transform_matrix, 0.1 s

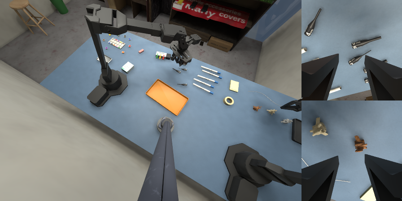R 419 -485 129, 6 16 -99, -73 68 7, 29. L 364 124 134, 18 -15 -97, 46 89 -5, 29. Camera -113 30 642, 30 20 -93, 54 -84 0
right matrix: -0.679 -0.732 0.056 0.419 -0.718 0.678 0.158 -0.485 -0.154 0.067 -0.986 0.129; gripper: 0.029
left matrix: -0.871 0.457 0.182 0.364 0.436 0.888 -0.145 0.124 -0.228 -0.047 -0.973 0.134; gripper: 0.029

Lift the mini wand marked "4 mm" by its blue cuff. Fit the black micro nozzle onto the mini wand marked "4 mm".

right matrix: -0.575 -0.816 0.054 0.438 -0.794 0.573 0.201 -0.443 -0.195 0.073 -0.978 0.120
left matrix: -0.823 0.531 0.203 0.358 0.501 0.846 -0.183 0.122 -0.269 -0.049 -0.962 0.126
